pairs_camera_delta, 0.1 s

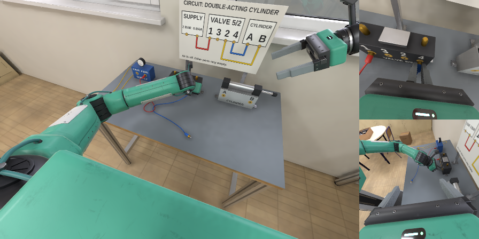R 294 -165 419, -80 18 58, 29 -73 62, 110. L 76 -171 793, 25 -6 97, 93 29 -22, 12. Base. Camera 570, 0 -62 -78

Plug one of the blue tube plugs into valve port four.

R: position x=+1 y=-1 z=+1 rotation rx=-0.1 ry=+0.1 rz=+0.0 | L: position x=+3 y=-6 z=+5 rotation rx=+0.6 ry=+0.2 rz=-0.2 grip=-12 | base forward=+0 left=+0 turn_left=+0.0
